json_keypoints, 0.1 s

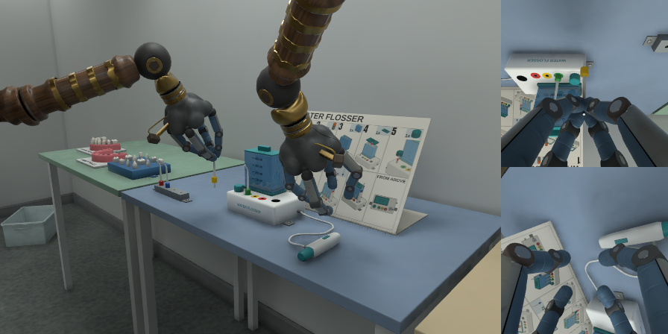R 700 -318 113, 52 -6 -85, -33 90 -27, 60, tips 0 -40 179, 40 0 179, 0 40 179, -40 0 178. L 629 13 174, 56 1 -83, -60 70 -39, 0, tips 0 9 179, 10 0 180, 0 -9 180, -8 0 180. Base. Camera 33 -781 365, 66 71 -23, 73 -68 -1
{"right": {"points": [637.6, -310.6, 214.8, 713.6, -354.6, 123.7, 687.4, -282.2, 102.0], "thumb": [0.0, -39.8, 178.5], "index": [39.6, 0.3, 178.7], "middle": [0.3, 39.8, 178.7], "ring": [-39.5, 0.2, 178.5]}, "left": {"points": [561.7, 11.5, 273.1, 622.8, 19.9, 169.7, 634.8, 5.9, 177.5], "thumb": [0.0, 8.7, 179.2], "index": [9.7, -0.1, 179.7], "middle": [0.0, -9.3, 179.8], "ring": [-8.2, 0.2, 180.1]}, "base": [0.0, 0.0, 0.000]}

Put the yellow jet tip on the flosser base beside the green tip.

{"right": {"points": [637.7, -310.5, 214.8, 713.7, -354.4, 123.7, 687.4, -282.1, 102.0], "thumb": [0.0, -39.7, 178.3], "index": [39.7, 0.3, 178.7], "middle": [0.3, 39.3, 178.6], "ring": [-39.6, 0.2, 178.4]}, "left": {"points": [587.2, -44.7, 275.3, 648.2, -36.9, 171.8, 660.1, -51.0, 179.6], "thumb": [0.0, -2.2, 172.6], "index": [-7.8, 0.0, 169.0], "middle": [0.0, 8.3, 169.2], "ring": [9.8, 0.3, 169.5]}, "base": [-0.1, 0.0, 0.000]}
